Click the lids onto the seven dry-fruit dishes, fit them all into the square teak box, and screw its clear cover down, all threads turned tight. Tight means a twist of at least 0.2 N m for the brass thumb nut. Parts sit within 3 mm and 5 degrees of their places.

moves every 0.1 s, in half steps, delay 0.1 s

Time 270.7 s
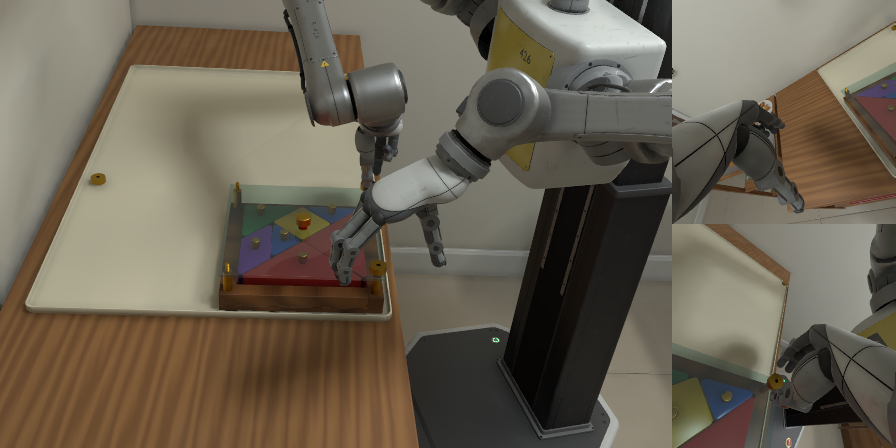C535 R523674537501600500510500600035t514525634i525576635m507576635r489543571e493593582 L524644437500600500597500524103t509510633i525388635m506387635r489387631e636584425

R502498502499394504500e544436465
R502498502500394502500
R502498502500394502500e520460499
R501498504500394502500
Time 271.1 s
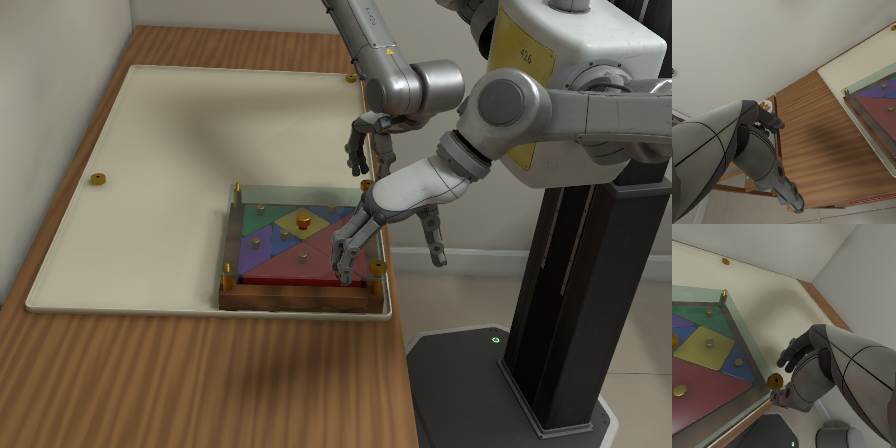C535 R523674536500600500435500576035t514525634i525576635m507576635r489543571e500583577 L524644437500600500597500524103t509510633i525388635m506387635r489387631e636584425

R501500504500394502500
R502498502500396500500
R502498502500396500500e477490565
R502498502498396500500
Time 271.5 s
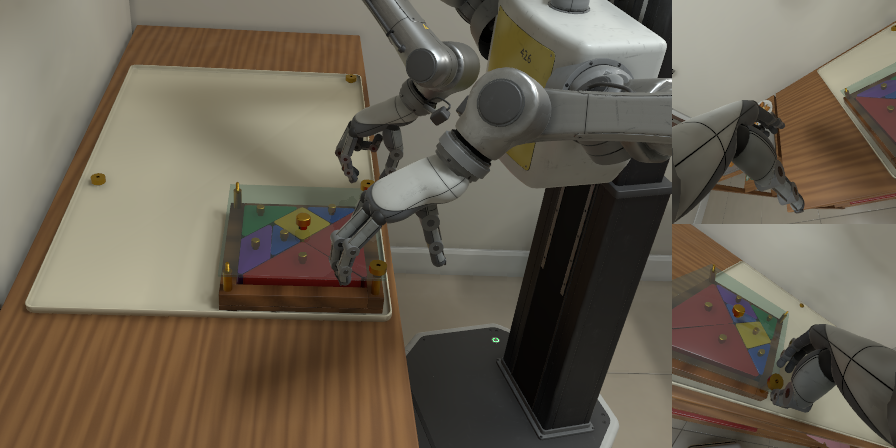C535 R523674536500600501400500505035t514525634i525576635m507576635r489543571e500576583 L524644437500600500597500524103t509510633i525388635m506387635r489387631e636584425

R501498504498396500500
R501498504498394500500e477494614
R501500504500394500500
R501500504500396498500
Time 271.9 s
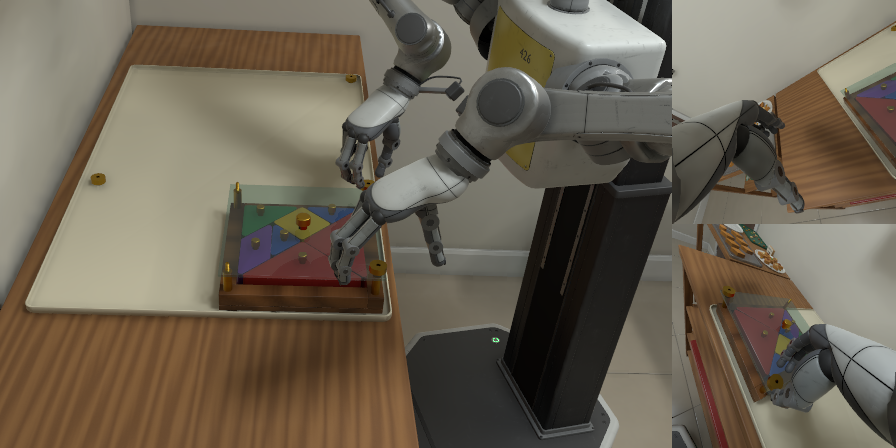C535 R523674536499600500427500432035t514525634i525576635m507576635r489543571e495575603 L524644437500600500597500524103t509510633i525388635m506387635r489387631e636584425

R501498504498400498500e503488596
R501498504498416498500
R500500502498440498500t501503500i500498500m500498500
R498514498497470495500t501506500i500496500m500495500
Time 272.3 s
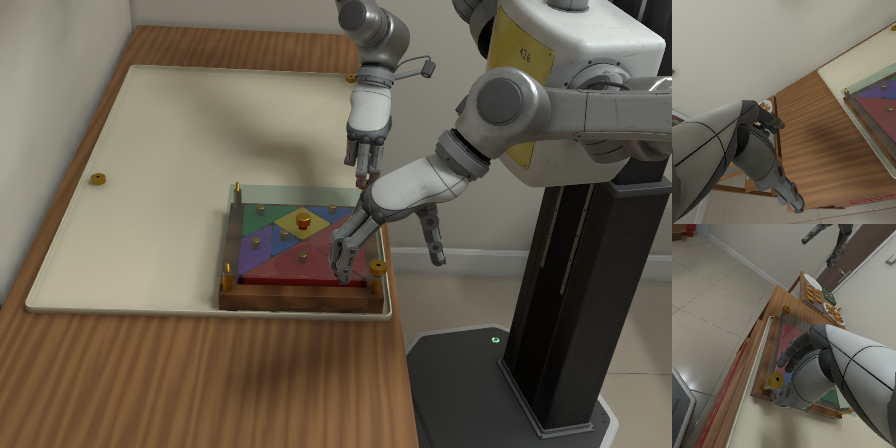C535 R524675537498600501487500401035t514525634i525576635m507576635r489543571e495571622 L524644437500600500597500524103t509510633i525388635m506387635r489387631e636583425

R498522498i500496500
R500516502t501505500i500495500m500495500
Rt500501500i500495500m500495500
Rt500499500i500495500
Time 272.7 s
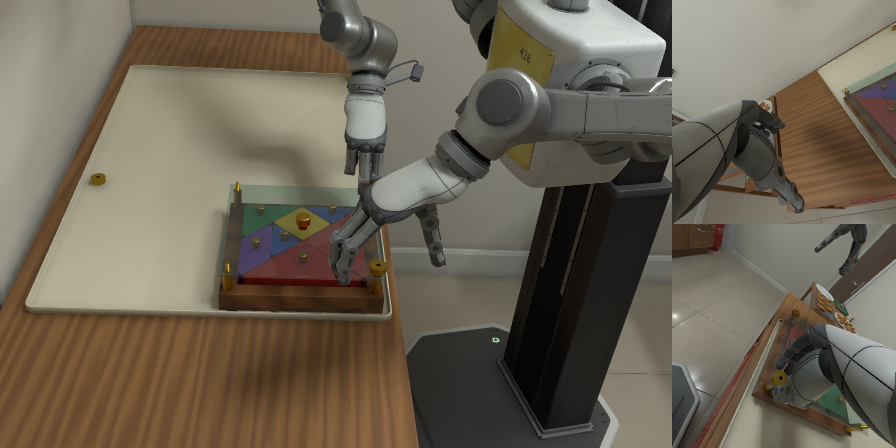C535 R523678537500600499495499400023t515531634i525571635m507571635r489543571e494573622 L523644437500600500597500524103t509510633i525388635m506387635r489387631e636584425

Rt500506498i500499499m500499499
Rt502518494i499494497m499495497r500500497
R501500504500508500500t503527490i498489496m499490495
R504500503500532500500t503528489i498487496m499489495r500500497
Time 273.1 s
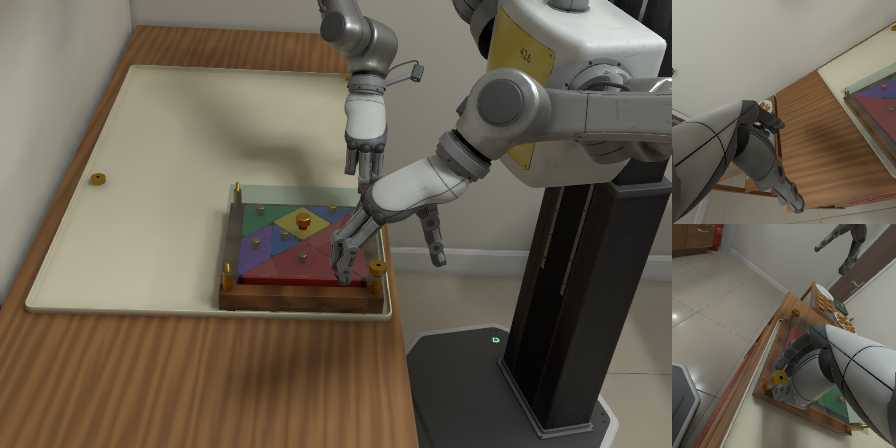C535 R523678537500600499494499400018t516533633i526569634m507567634r489543570e494573622 L524644437500600500597500524103t509510633i525388635m506387635r489387631e636583425

R504500503502560500500t503531488i498485495m500488495r500500497e478542484
R502498500500584502500t503530488i498484495r500500497
R502498498500600502500t502529488m500487495r500500497e491528409
R502498498500608502500t502527489i497485495m499488495r500501497
